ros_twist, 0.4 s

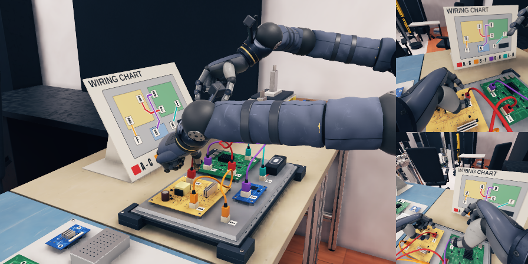R 604 181 224, 11 60 -79, 98 -21 -2, 40, tips 15 9 124, 15 84 126, 7 44 74, -10 40 66, -22 39 59. L 622 328 97, -13 -56 -82, -97 23 0, 15, tips 15 -26 124, 15 -69 125, 7 -43 75, -10 -40 66, -22 -39 59. Camera 383 1068 425, 26 -91 -31, -96 -28 0

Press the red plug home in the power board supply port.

right_twist: {linear: {x: 0.001, y: 0.000, z: 0.000}, angular: {x: 0.00, y: 0.00, z: 0.00}}
right_gripper: {position: 0.040}
right_thumb: {thumb_x: 0.000, thumb_y: 0.000, thumb_z: 0.000}
right_index: {index_x: 0.000, index_y: 0.000, index_z: 0.000}
right_middle: {middle_x: 0.000, middle_y: 0.000, middle_z: 0.000}
right_ring: {ring_x: 0.000, ring_y: 0.000, ring_z: 0.000}
right_little: {little_x: 0.000, little_y: 0.000, little_z: 0.000}
left_twist: {linear: {x: -0.007, y: -0.023, z: -0.047}, angular: {x: -0.01, y: 0.02, z: 0.00}}
left_gripper: {position: 0.015}
left_thumb: {thumb_x: 0.000, thumb_y: 0.000, thumb_z: 0.000}
left_index: {index_x: 0.000, index_y: 0.000, index_z: 0.000}
left_middle: {middle_x: 0.000, middle_y: 0.000, middle_z: 0.000}
left_ring: {ring_x: 0.000, ring_y: 0.000, ring_z: 0.000}
left_little: {little_x: 0.000, little_y: 0.000, little_z: 0.000}
